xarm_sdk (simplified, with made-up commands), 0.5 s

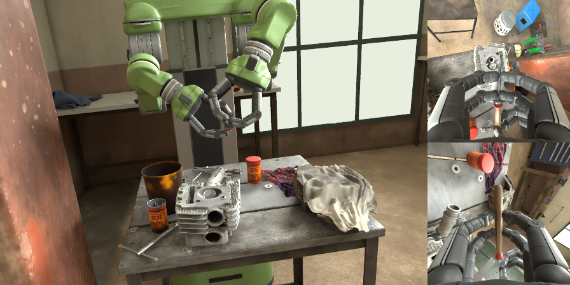R 549 10 190, 27 76 -60, -17 65 74, 7, tips 19 -12 146, 18 11 146, -18 11 146, -18 -12 145. L 677 -6 229, 20 -49 -84, -29 -86 43, 0, tips 18 9 130, 18 -7 130, -18 -7 130, -18 8 130. Base. Camera 1329 -97 398, -95 9 -29, 12 99 -9
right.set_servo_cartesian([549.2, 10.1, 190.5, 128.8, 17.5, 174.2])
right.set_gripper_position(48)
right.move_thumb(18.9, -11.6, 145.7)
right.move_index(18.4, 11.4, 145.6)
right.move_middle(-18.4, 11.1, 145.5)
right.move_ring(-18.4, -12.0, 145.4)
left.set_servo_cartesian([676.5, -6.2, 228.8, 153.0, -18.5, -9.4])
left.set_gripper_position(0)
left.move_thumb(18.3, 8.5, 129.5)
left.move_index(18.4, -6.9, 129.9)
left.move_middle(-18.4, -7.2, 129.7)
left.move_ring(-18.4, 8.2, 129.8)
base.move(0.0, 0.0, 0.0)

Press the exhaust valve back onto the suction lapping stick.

right.set_servo_cartesian([550.4, 8.8, 189.2, 128.8, 17.6, 174.2])
right.set_gripper_position(0)
right.move_thumb(19.1, 14.2, 130.8)
right.move_index(19.4, -24.6, 122.5)
right.move_middle(-17.4, -23.2, 124.4)
right.move_ring(-17.4, 23.1, 124.3)
left.set_servo_cartesian([677.1, -7.0, 228.1, 153.0, -18.5, -9.4])
left.move_thumb(18.3, 6.8, 128.5)
left.move_index(18.4, -3.2, 127.7)
left.move_middle(-18.4, -5.2, 128.7)
left.move_ring(-18.4, 3.7, 127.1)
base.move(0.0, 0.1, 0.0)
